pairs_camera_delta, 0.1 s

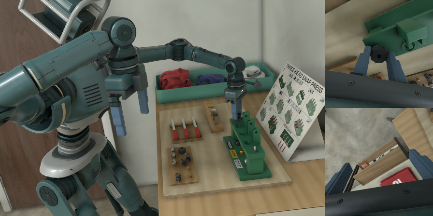R -69 26 800, 12 91 39, 38 -40 83, 110. L 307 27 1380, 12 91 39, -56 38 -74, 31. Base. Camera 735, -12 -91 -39

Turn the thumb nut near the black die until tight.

R: position x=+0 y=+0 z=+0 | L: position x=+1 y=-1 z=+0 rotation rx=-0.3 ry=-0.2 rz=-0.5 grip=+10 | base forward=+0 left=+0 turn_left=+0.0
